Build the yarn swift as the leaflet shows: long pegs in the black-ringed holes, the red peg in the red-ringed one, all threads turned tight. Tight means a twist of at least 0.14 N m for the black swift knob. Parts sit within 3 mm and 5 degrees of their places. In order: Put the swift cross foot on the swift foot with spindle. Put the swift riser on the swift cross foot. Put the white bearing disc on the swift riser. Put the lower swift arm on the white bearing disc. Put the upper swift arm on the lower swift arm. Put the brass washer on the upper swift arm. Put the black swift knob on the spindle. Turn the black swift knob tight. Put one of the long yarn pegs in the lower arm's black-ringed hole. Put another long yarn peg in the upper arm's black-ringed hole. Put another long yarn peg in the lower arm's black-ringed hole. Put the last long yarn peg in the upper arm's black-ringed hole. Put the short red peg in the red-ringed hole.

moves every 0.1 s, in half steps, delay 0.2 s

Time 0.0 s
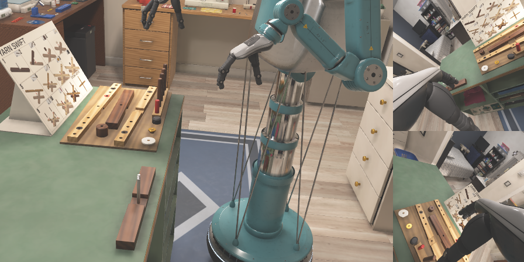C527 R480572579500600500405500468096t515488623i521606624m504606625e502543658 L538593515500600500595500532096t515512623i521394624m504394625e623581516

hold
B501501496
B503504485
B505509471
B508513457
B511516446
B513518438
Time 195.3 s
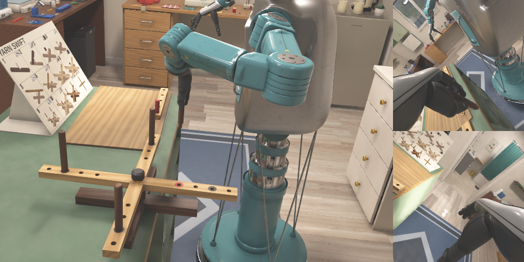C527 R520602697500600500402500520096t515488623i521606624m504606625e610527699 L500609505499600500493500400009t515465624i524442625m507441625e556565446

L532500391
L532500391497500499500e554512509
L533498393e544512510
L535498393e535508509
L535500393e528492507
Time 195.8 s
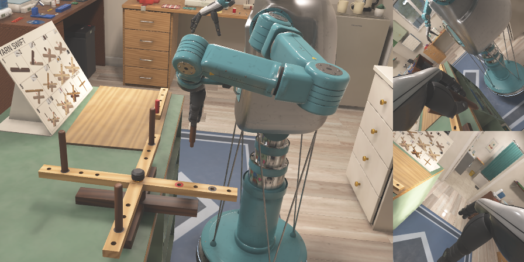C527 R520602697500600500402500520096t515488623i521606624m504606625e610527700 L509608478499600499493499400009t515465624i524442625m507441625e573569448

L533500395e522466503
L532500402e517442500
L527500419e511448500
L519500440e504466501
L509500465e500480500
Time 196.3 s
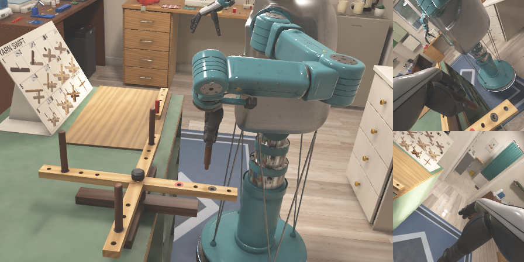C527 R520602697500600500402500520096t515488623i521606624m504606625e610526700 L518608452500600499493499400009t515465624i524442625m507441625e579561449

L504500486
hold
L499500498497500499500
hold
L500502500
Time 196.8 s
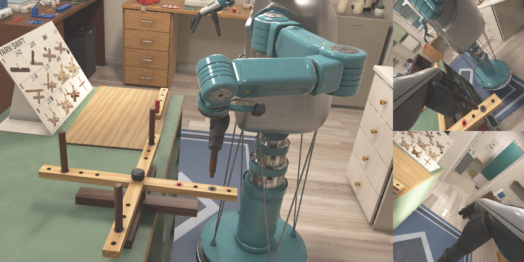C527 R520602697500600500402500520096t515488623i521606624m504606625e610526700 L519608448500600498493498400009t515465624i524442625m507441625e578558449

L505516502
L509532501
L507536502
L503532501
L500518500
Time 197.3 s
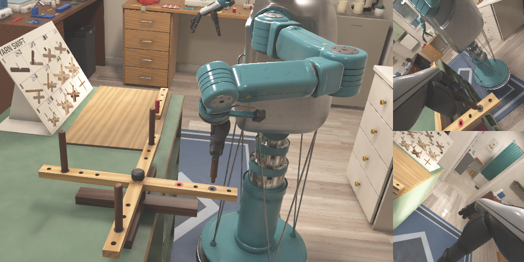C527 R520602697500600500402500520096t515488623i521606624m504606625e610526700 L520613448500600498493498400009t515465624i524442625m507441625e579559449

L500506500
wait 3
L501502502
L499504503
L499510503
L501514502
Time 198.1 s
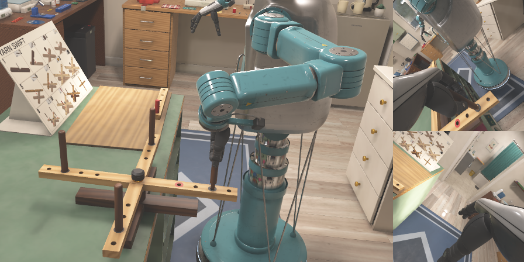C527 R520602697500600500402500520096t515488623i521606624m504606625e610526700 L520616448500600498493498400009t515465624i524442625m507441625e579559449

L500518500
L500518500501500502500
L500512500
Lt501493498m499504498
hold
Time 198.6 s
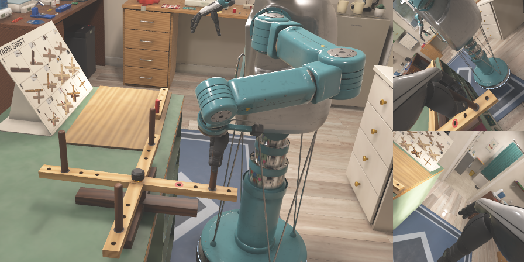C527 R520602697500600500402500520096t515488623i521606624m504606625e610526700 L520620449500600498493498400009t515465624i524442625m507441625e579560449

L500500500
hold
Lt501497499i500502499m500502499
L500498500t499500500i500501500m501500500
Lt500501500i500499500m500499500
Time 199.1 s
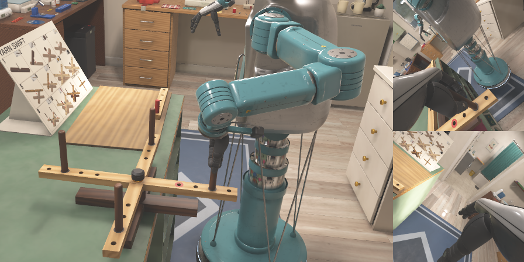C527 R520602697500600500402500520096t515488623i521606624m504606625e610526700 L520620449500600498493498400009t515465624i524442625m506441625e579560449

L500496500t500501500i500498500m500498500
L500486500t500502500i500497500m500498500
L500468500t500503500i500497500m500497500
L500444500t500508500i500491500m500491500
L500418500t500513500i500486500m500486500
